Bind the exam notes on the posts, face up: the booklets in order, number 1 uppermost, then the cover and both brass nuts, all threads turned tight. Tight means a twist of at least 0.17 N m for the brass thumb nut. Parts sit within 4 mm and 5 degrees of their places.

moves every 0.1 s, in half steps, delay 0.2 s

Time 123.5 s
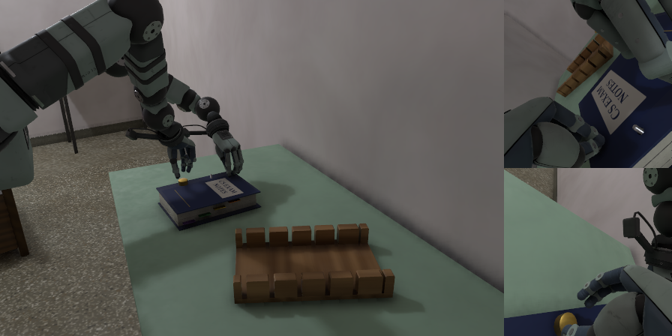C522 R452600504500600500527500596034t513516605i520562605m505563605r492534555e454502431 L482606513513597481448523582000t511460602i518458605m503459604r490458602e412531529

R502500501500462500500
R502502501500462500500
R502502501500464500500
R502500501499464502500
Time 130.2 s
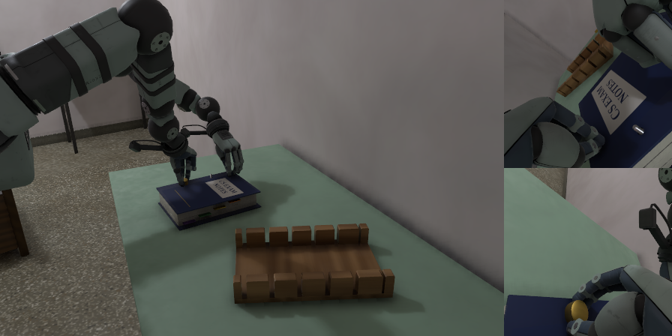C522 R452606502501600501525499597015t511525604i523551605m509554605r491536547e456506431 L482606513513597481448523582000t511460602i518458605m503459604r490458602e412530529

Ri501500500
Rt501500500i500501500m501501500
Rt501499500m501501500
Rt502497499i500503499m501503499
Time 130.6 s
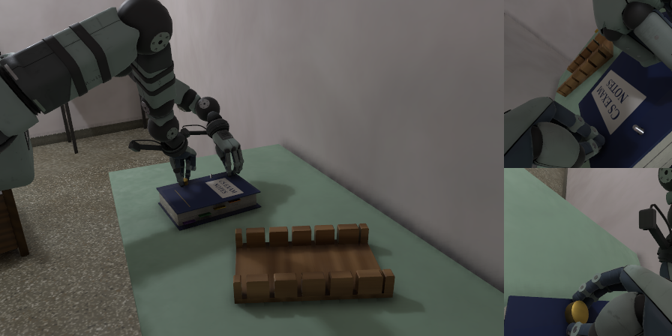C522 R452605502501600501525499597020t509523605i523554605m510556606r491536547e456506431 L482606513513597481448523582000t511460602i518458605m503459604r490458602e412530529

Rt503493499i500507499m500507499r500499503
Rt503491500i498510500m497510499r501498505
Rt501494500m497507500r501498505
Ri498504501m497501501r500499505
Rt501500500
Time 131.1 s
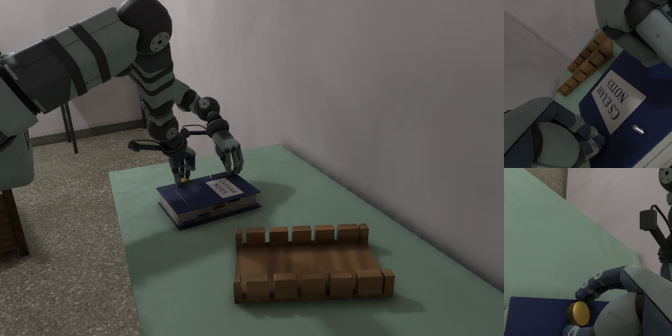C522 R452605502501600501525499597035t512515604i522562605m509564605r491534551e456506431 L482606513513597481448523582000t511460602i518458605m503459604r490458602e412531529

R502494501t500501500i499500500m498498500r500500502 L493526502
R502470501 L493502502
R502446501 L493472502
R499436498 L494444500
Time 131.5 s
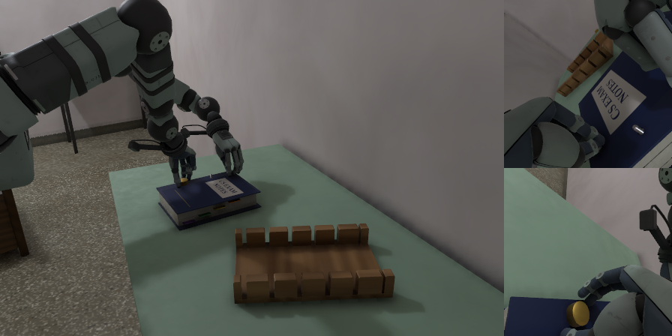C522 R452605502501600501525499597037t513514604i521564606m506564605r491534555e456506431 L482606513513597481448523582000t511460602i518458605m503459604r490458602e412530529

R495438494 L495436496
R495462496 L495462494
hold
L500500500
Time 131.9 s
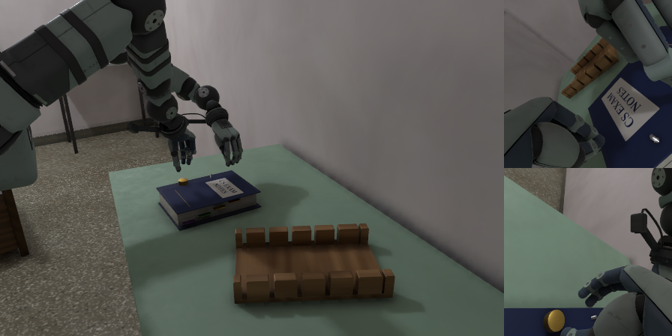C522 R452593502501600501525499597036t512515604i520564605m505563605r492534555e453497426 L482597514511598482447521582000t511460602i518458605m503459605r490458602e410521528

hold
R499500498 Lt502501501i499504499m501501500
Rr500500501 Lt501503500i500502499
R497498495
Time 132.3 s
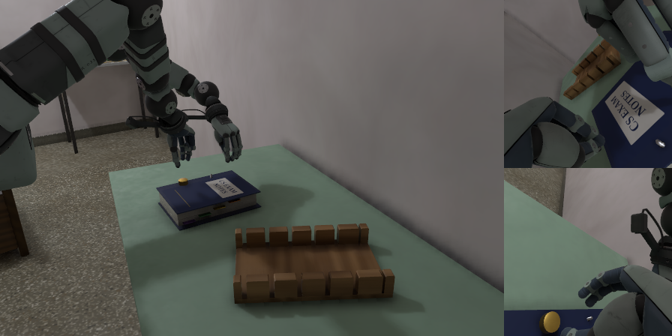C522 R452591502501600501525499597036t512515604i520564605m505563605r492534555e453496426 L482596514511598482447521582000t511460602i518458605m503459605r490458602e410520528

R497498495 L497498497m500501500
Li500502500m499500500
Lt500501500
hold
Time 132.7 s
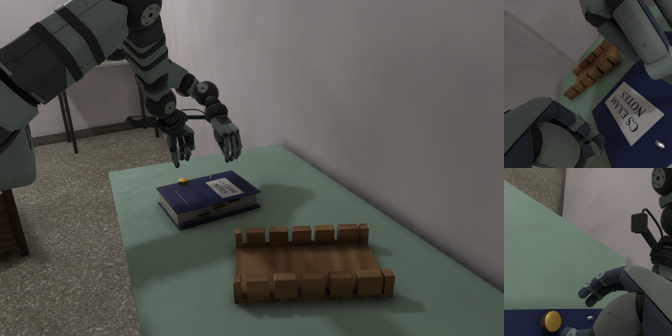C522 R452591502501600501525499597036t512515604i520564605m505563605r492534556e453496426 L481595514511598482447521582000t512463602i518458605m504459605r490458602e410520528

hold
R516500455500504500500t500497500i500503500m500503500
R535502412500506500500t500495500i500505500m500505500
R541502397502508501500e538494415
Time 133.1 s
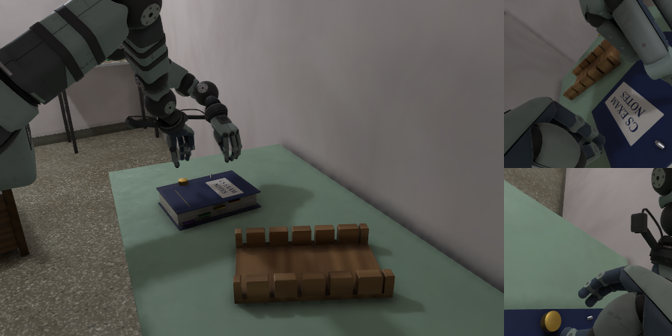C522 R452591502501600501525499597036t512515604i520564605m505563605r492534556e453495426 L481595514511598482447521582000t511463602i518458606m503459605r490458602e410520528

R541500397500508500500
R539502399500508500500
R537502403500508500500
R538502401498508501500
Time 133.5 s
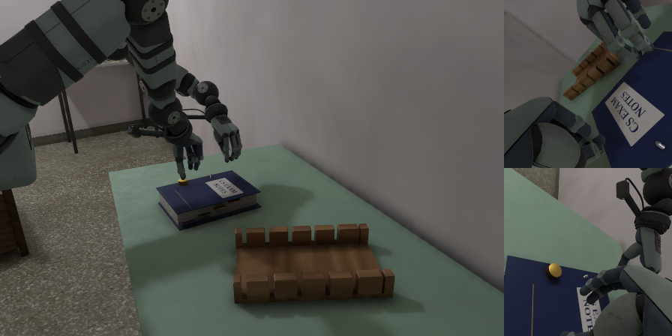C522 R462592479501600501531498595045t512511604i520568605m505568605r492534556e461493403 L481595513511598482447521582000t511463602i518458606m503459605r490458602e410520528

R541500399499508502500
R540502401500508500500 Li500501500
R540502401498506499500e496518396 Lm501500500
R539502403498506499500
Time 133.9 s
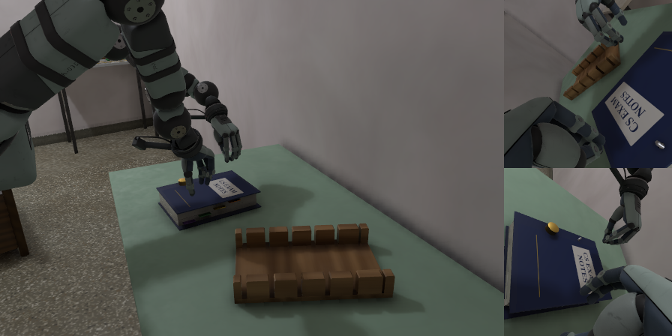C522 R469592460500600501537499593045t512510604i520568605m505568605r492534556e462493387 L481595514511598482447521582000t511463602i518458606m503459605r490458602e410520528

R538502403500508500500
R537500405500508500500 Lt500501500
R539500405498508499500
R539500405498508499500
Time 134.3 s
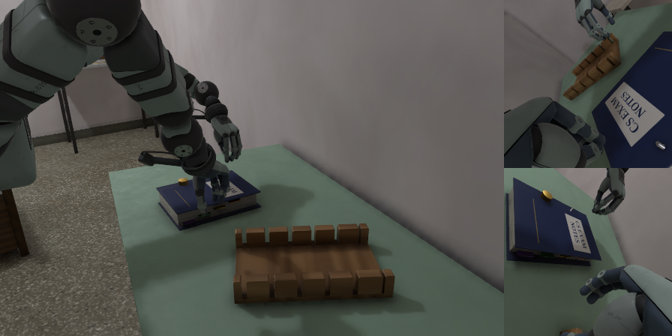C522 R478593438500600501542499591045t512510604i520569605m505568605r492534556e459497363 L481595513511598482447521582000t512463602i519458606m504459605r490458602e410520528

R536500406500508500500
R536502406500508500500
R536502407498508499500e462508459
R536502407498508499500e474480490
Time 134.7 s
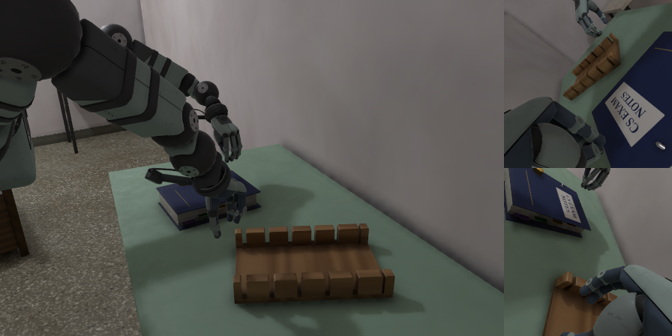C522 R488593414500600502547499588046t512510604i520569605m505568605r492534556e447504341 L481595513511598482447521582000t512464602i519458605m504459605r490458602e410520528

R536500408498508499500e486462512
R536500408498508499500e497462524
R536502408500508500500e507472527
R536502408500508500500e513484525
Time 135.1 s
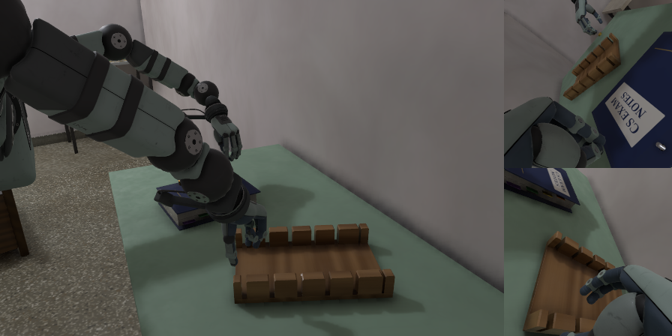C522 R496594393500600501552499585046t512510604i520569605m505568605r492534556e442497341 L481595513511598482447521582000t512464602i519458605m504459605r490458602e410520528

R536500408498506499500e520494523
R536500408498506499500e525504520
R535502412500508500500e527516514
R535502412500508500500e523530501
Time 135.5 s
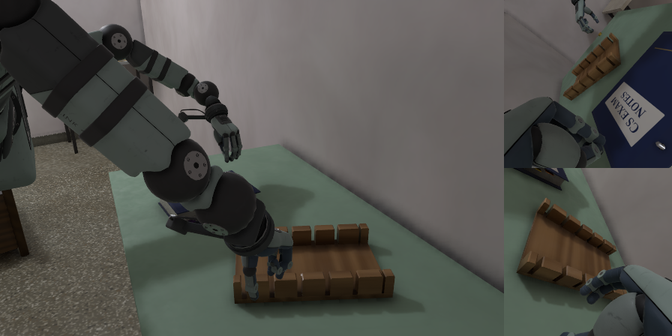C522 R504595375500600501556499583046t512510604i520569605m505568605r492534556e444495345 L481595513511598482447521582000t512464602i519458605m504459605r490458602e410520528

R535500410500508500500
R533500410500508500500 L496498499
R533500410500508500500
R537500413498506499500
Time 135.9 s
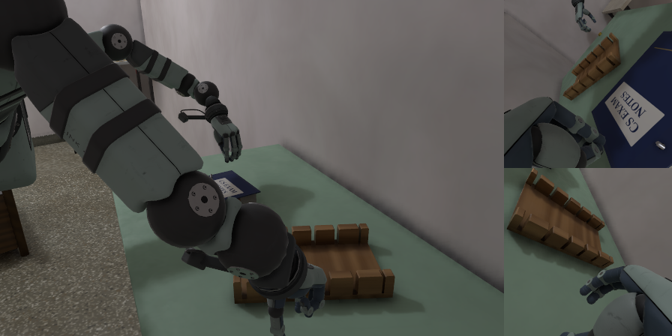C522 R512595355500600501561500579046t512510604i520569605m505568605r492534556e448501345 L481595513511598482447521582000t512464602i519458605m504459605r490458602e410520528

R536502415498506499500
R531504426498506499500
R525506437500506500500
R520512448501504498500
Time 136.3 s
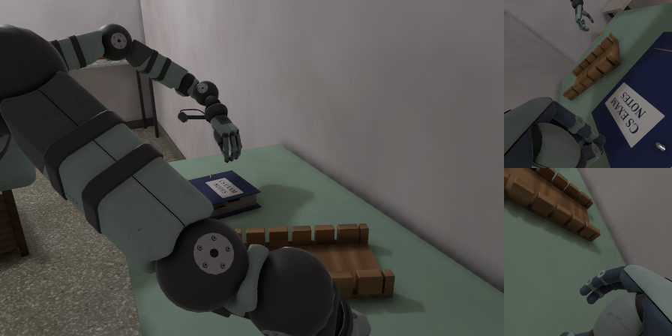C522 R520596335499600500565500576046t512510604i520569605m505568605r492534556e449514338 L481595513511598483447521582000t512464602i519458605m504459605r490458602e410520528

R510526466499504498500
R506536481
R502544492
R499550498
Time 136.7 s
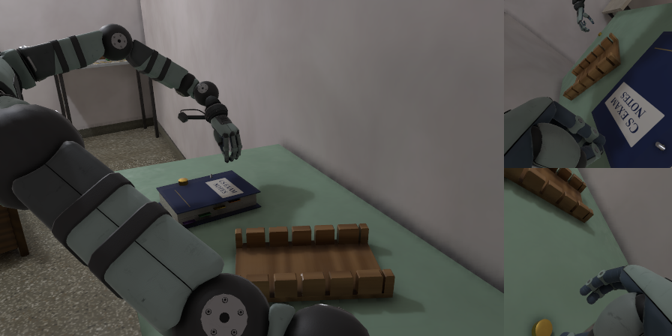C522 R525600323499600501567500574046t512510604i520569605m505568605r492534556e450529336 L481595513511598483447521582000t512464602i519458605m504459605r490458602e410520528

R497544503
R495522503
hold
hold
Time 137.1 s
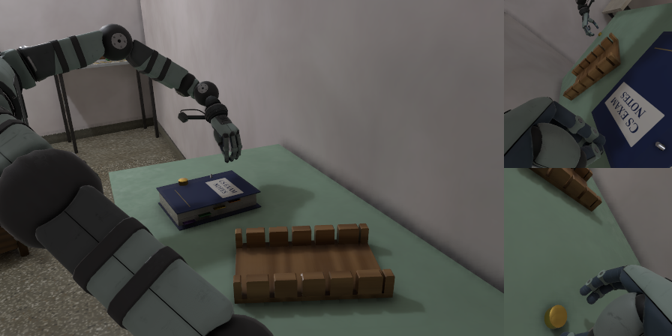C522 R526610322500600500568500574046t512510604i520569605m505568605r492534556e452539337 L481595513511598483447521582000t512464602i519458605m504459605r490458602e410520528

hold
hold
R488506505t500503500i500497500m500497500
R479514506t500506500i500495500m500495500
R484518506i500495500
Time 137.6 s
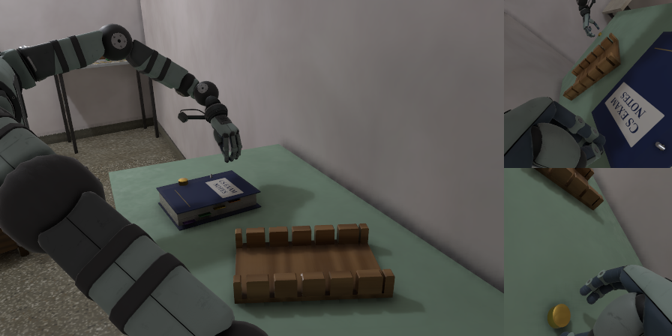C522 R526611322500600500568500574045t512510604i520568605m505568605r492534556e452540337 L481595513511598482447521582000t512464602i519458605m504459605r490458602e410520528

R491518503t500505500i500495500m500495500
R495514503i500495500m500495500
R495508503t500503500i500495500m500495500
R495502503t500503500i500495500m500495500
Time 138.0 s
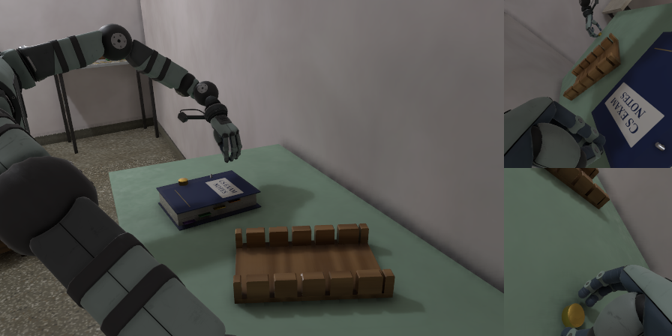C522 R523616322500600500568500574033t512516604i520562605m505562605r492534556e451541337 L481595513511598483447521582000t512464602i519458605m504459605r490458602e410520528

R495498503500502500500t500503500i500495500m500495500
Rt500504500i500495500m500495500
R496494501i500495500m500495500
R498488501t500504500i500495500m500495500
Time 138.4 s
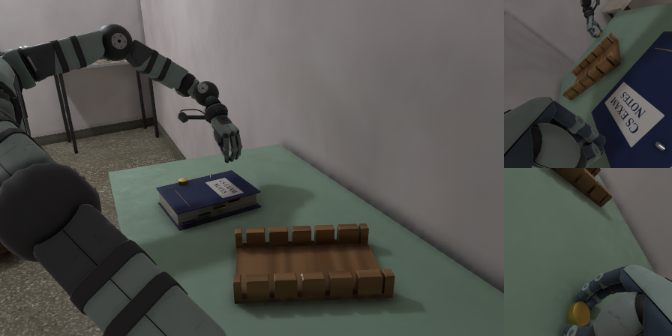C522 R523617322500600500568500573025t512519604i520557605m505557605r492534556e451542337 L481595513511598482447521582000t512464602i519458605m504459605r490458602e410520528

R497478503t500499500i500495500m500501500
R497464503t500501500i500498500m500499500
R497450503t501507499i499498499m500496499r500500499
R495444503t501512497i499497498m500494497r500500497
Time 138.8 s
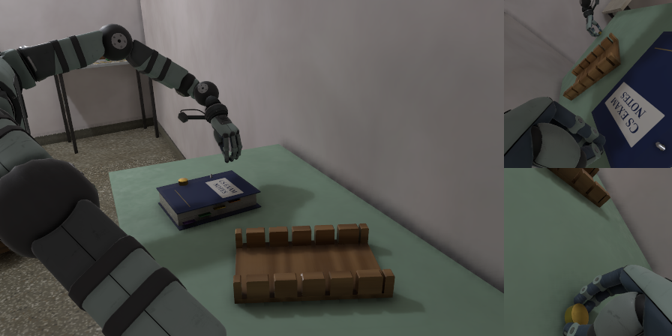C522 R523614322500600500568500573020t512520605i521551606m505554606r492534556e451538336 L481595513511598483447521582000t512464602i519458605m504459605r490458602e410520528

R495436503t501508498i499498499m500496498e499462502
R496422501t500508498m500496498e499456502
R494410500t500509498i499496499m500495498r500500498e497450503
R494408500m500494498r500500498e493450502
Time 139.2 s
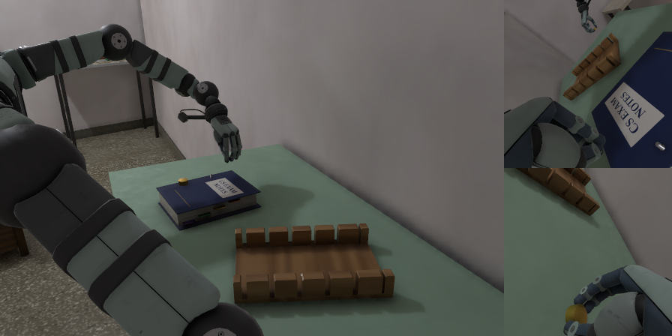C522 R524602323500600500568500573018t513522604i520551605m505554605r492534553e450528336 L481595513511598482447521582000t512464602i519458605m504459605r490458602e410520528

R494430500r500500498e495464503
R494464500t501511498r500500498
Rt500509498r500500498
Rr500500498
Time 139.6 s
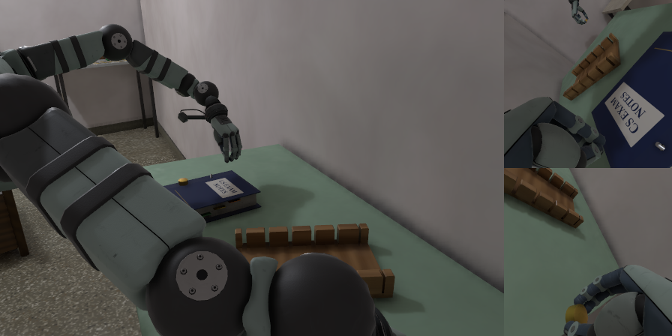C522 R523586323500600500568500573017t513522604i520551605m506553605r492534551e449520336 L481595513511598482447521582000t512464602i519458605m504459605r490458602e410520528

Rr500501498
hold
hold
R494496507
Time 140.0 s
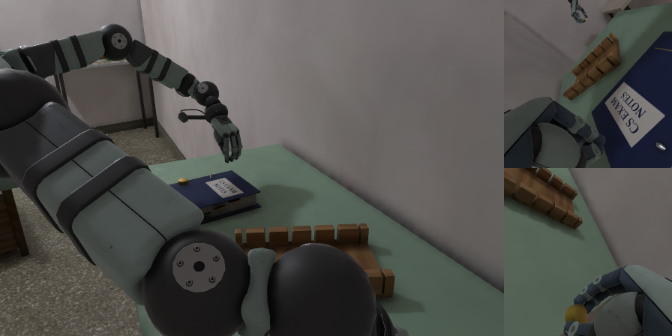C522 R523586322500600500568500573017t513522604i520551605m506553605r492534548e449520336 L481595513511598482447521582000t512464602i519458605m504459605r490458602e410520528

R495496509r500501499
hold
R495496503
hold
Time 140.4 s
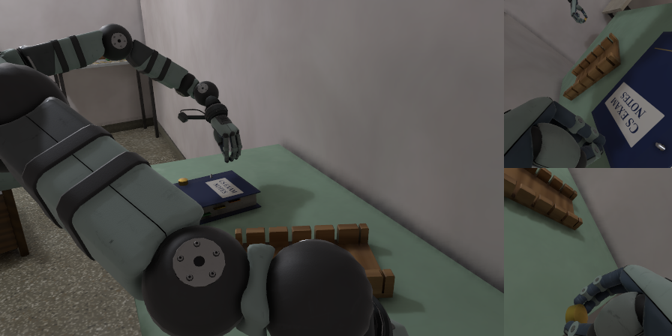C522 R523585323500600500568500573017t513522604i520551605m506553605r492535548e449519336 L481595513511598482447521582000t512464602i519458605m504459605r490458602e410520528

hold
B500503503
B501514515
B501529532
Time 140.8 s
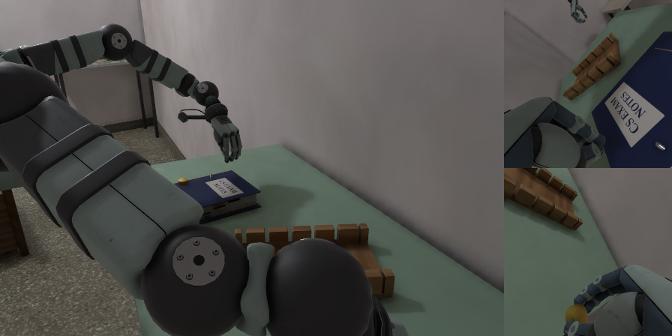C522 R523586324500600500568500573017t513522604i520551605m506553605r492536547e449519337 L481595514511598483447521582000t512464602i519458605m504459605r490458602e410520529

B501540543
B501541544
B501532533
B500515516
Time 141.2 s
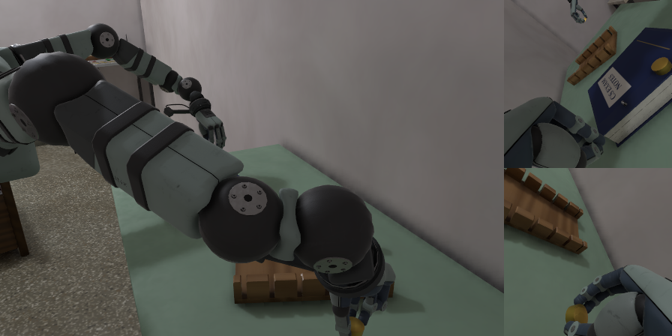C522 R527585352500600500560500580017t513522604i520551605m506553605r492536547e451518354 L466595537513598484439521577000t512464602i519458605m504459605r490458602e397520542

hold
hold
hold
hold
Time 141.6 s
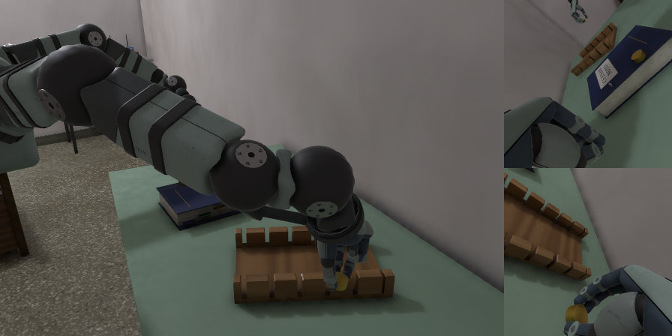C522 R527585365500600500557500582017t513522604i520551605m506553605r492536547e452520367 L459595547514598484436521574000t512464602i519458605m504459605r490458602e386519552

hold
hold
hold
hold
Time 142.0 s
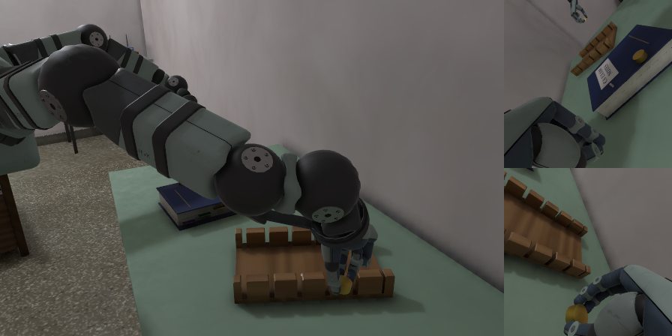C522 R528585365500600500557500582017t513522604i520551605m506553605r492536547e452519367 L459595547514598484436521574000t512464602i519458605m504459605r490458602e386520551

hold
R479498545500482500500 L491498487499492497500
R460498590500464500500 L484496473497484496500
R455500602500458500500 L482496467499480497500
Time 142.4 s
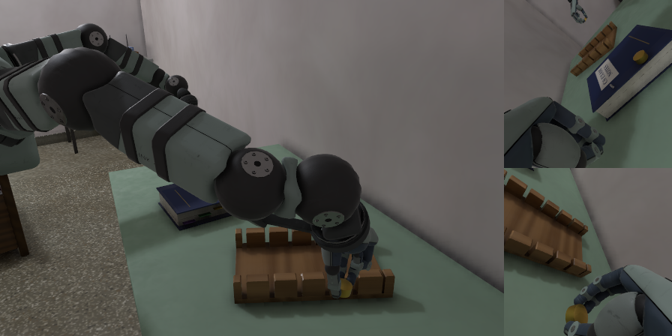C522 R527586366500600500555500583017t513522604i520551605m506553605r492536547e452519367 L459595546514598484435521573000t512464602i519458605m504459605r490458602e386520551

R453502600500456500500t500511497m499494498r500501500 L484496468499480497500
R456504599500456500500t500513497m499493498 L485496466500480496500
R459504598502456501500t501514496i500495498m499492497 L485496466500480496500
R456502599502456501500t501511497i500496499m500493497 L485496466499480497500
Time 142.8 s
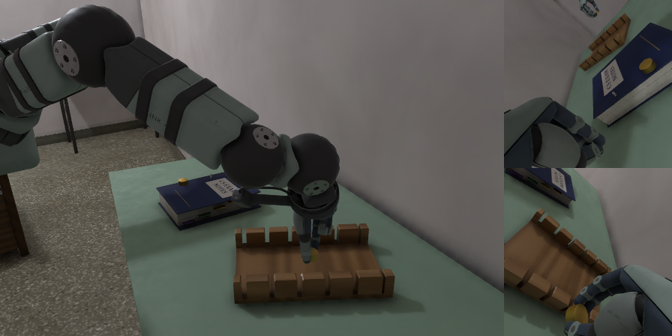C522 R518586388500600500525500597017t512522604i520551605m505554605r492536547e455509375 L456595539519597486426524563000t512464602i519458605m504459605r490458602e386509547

R456502599500458500500t501512497i499495499 L485496466497482496500
R458502600500458500500t500509498i499498500m500494498 L485496466498482495500
R459502598502458501500i499497499 L485496466500480496500
R458502595502458501500 L485496466499480497500
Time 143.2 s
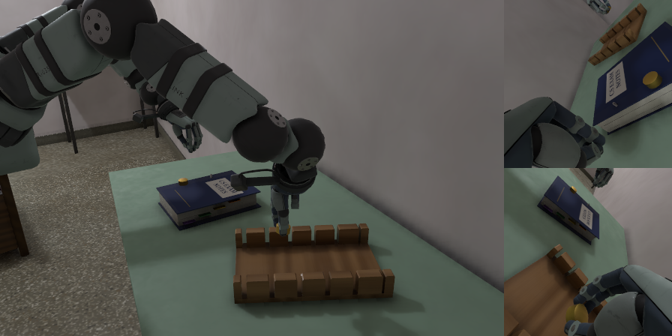C522 R510588410500600500493500600017t513523604i520551605m505554606r492536547e459503387 L453594531523596488418526551000t512464602i519458605m504459605r490458602e386501543

R459502593500460500500 L485496466497482496500
R458502595501460498500 L485496466497482496500
R458502595502460501500 L485498466499480497500
R458502595502458501500 L484496464499480497500
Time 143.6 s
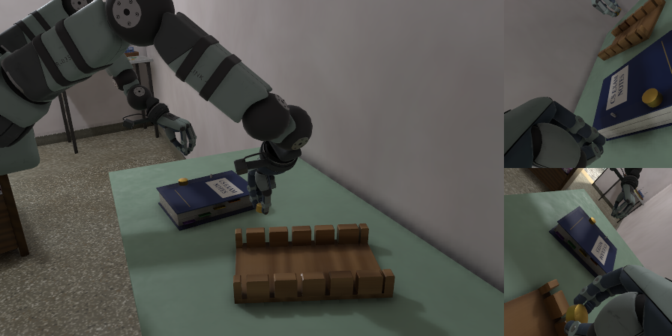C522 R500589434500600500458500591017t512523604i520551605m505554606r492536547e462500406 L450594523528596491412529536000t512464602i519458605m504459605r490458602e385495538

R461502592500460500500 L483496466500482496500
R461502592500460500500 L485496466500482496500
R459502593500460500500 L485496466497480496500
R460502591503460499500 L485498466497480496500
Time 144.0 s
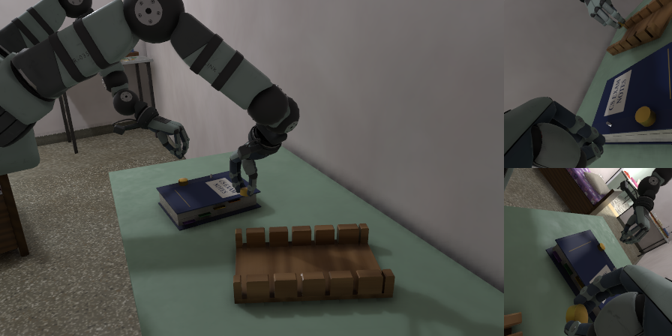C522 R492590455499600500432500573017t512523604i520551605m505554606r492536547e463501422 L447593515532595495408532523000t512464602i519458605m504459605r490458602e387492532

R460502591503460499500 L485498466500480496500
R462504591500462500500 L486498465499480497500
R462504591500462500500 L486500465499482497500e511494461
R460502590500462500500t500511497m500493497 L487506465499482497500e513504477
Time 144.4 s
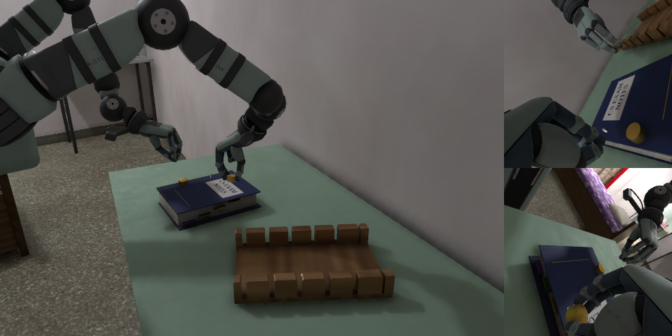C522 R485591473500600500415500552017t512523604i520551605m505554606r492536547e462504432 L445593509534594498407534510000t512464602i519458605m504459605r490458602e389491527

R460502591500460500500t500513497i499496499m500492497 L488514468499484497500e518516484
R460504591501460498500t500513496i499495498 L490518469499486497500e527530484
R462504591503462499500 L492522470499486497500e533544496
R462504591502462501500 L497522474501490498500e532552508
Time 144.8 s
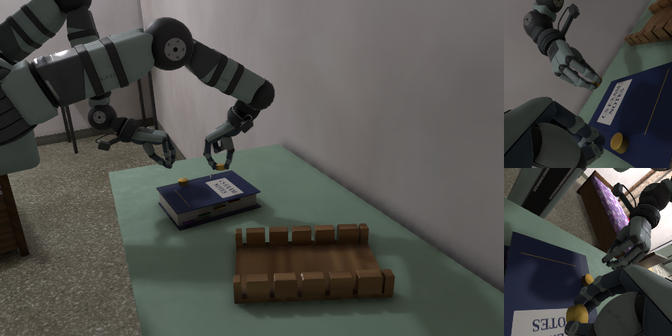C522 R476592496500600500402500520017t512523604i520551605m505554606r492536547e461518447 L442596501536593502407536496000t512464602i519458605m504459605r490458602e393493519

R463508584500464500500 L500524482501494498500e525554518
R470522565501472498500t500511497i500496499 L499528488e519554525
R479534541501482498500t501513496m500492496 L498526490e515552525
R487524518500490500500t500508498i500498500m500494498 L497516492502498501500e508532515
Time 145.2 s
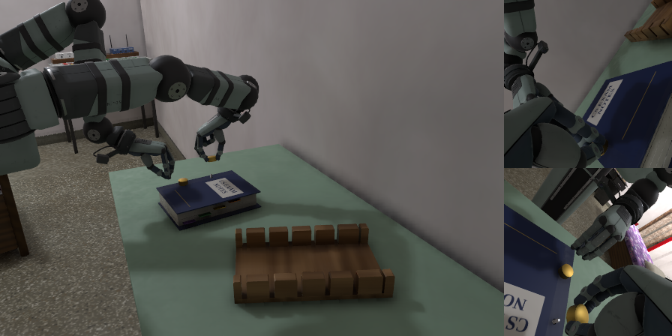C522 R470594513500600500400500496016t512523604i520551605m505554606r492536547e457532458 L443600496537593503408538492000t512464602i519458605m504459605r490458602e398501521

Rm500494497
hold
hold
hold
